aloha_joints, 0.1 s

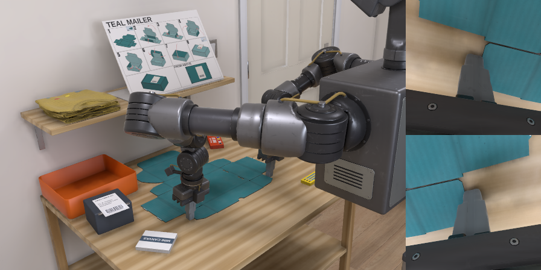R joints 90 14 -115 95 -63 -10 -12, 534 -116 13, 15 0 -99, 4 -100 0, 0. L joints 94 34 -124 105 -57 -13 -18, 519 271 13, 15 2 -99, 5 -100 -1, 0. Torso joints 726. Camera -368 898 714, 73 -57 -37, -63 -77 -6
[1.649, 0.590, -2.159, 1.840, -0.990, -0.226, -0.318, 0.00, 1.570, 0.242, -2.011, 1.658, -1.103, -0.183, -0.208, 0.00, 0.726]

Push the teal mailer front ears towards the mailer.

[1.635, 0.590, -2.151, 1.960, -1.008, -0.284, -0.219, 0.00, 1.562, 0.286, -2.011, 1.800, -1.119, -0.242, -0.127, 0.00, 0.725]
